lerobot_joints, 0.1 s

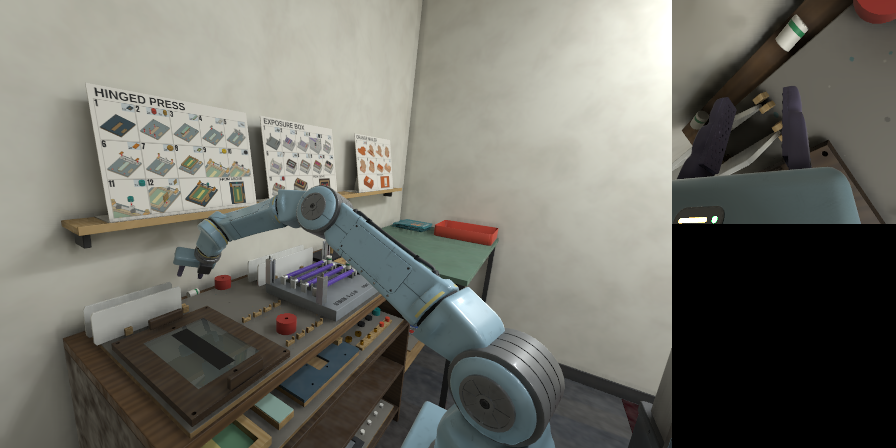R joints 14 61 28 56 -53 39 -137, 851 -38 897, 60 -5 -80, -43 -86 -27, 43. Torso joints 458. Base. Camera 61 429 1254, 54 -81 -21, -82 -57 6
{"j1.pos": 14.0, "j2.pos": 60.8, "j3.pos": 28.2, "j4.pos": 56.1, "j5.pos": -52.9, "j6.pos": 39.4, "j7.pos": -136.7, "grip.pos": 59, "t1.pos": 458.2, "forward.pos": 0.0, "left.pos": 0.0, "turn_left.pos": 0.0}

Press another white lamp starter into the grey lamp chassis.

{"j1.pos": 15.5, "j2.pos": 61.7, "j3.pos": 27.6, "j4.pos": 58.7, "j5.pos": -58.6, "j6.pos": 30.3, "j7.pos": -145.8, "grip.pos": 59, "t1.pos": 458.1, "forward.pos": 0.1, "left.pos": -0.1, "turn_left.pos": 0.0}
